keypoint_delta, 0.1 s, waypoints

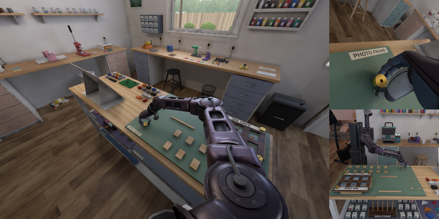R -124 533 474, 0 100 0, -99 0 13, 21, tips 13 22 104, 20 56 105, 5 56 105, -8 34 53, -18 33 48. Base. Camera 565, 0 66 76, 100 0 0

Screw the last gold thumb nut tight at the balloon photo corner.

R511460499483500504513500500t501509498i499495499m500494498r500500498l501500498 B500500500
